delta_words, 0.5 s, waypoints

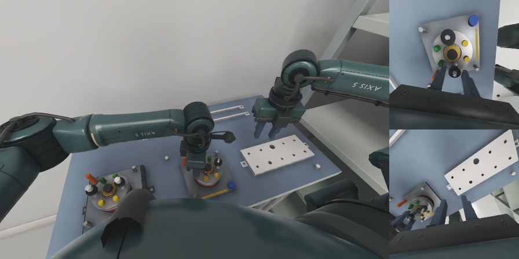R 215 360 305, 0 100 0, 100 0 -4, 35. L 7 441 240, 0 100 0, -9 0 -100, 37. Base. Camera 530, 0 74 67, 100 0 0

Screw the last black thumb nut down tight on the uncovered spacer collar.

R right 0 L tipaway 0 close 37 B500500500
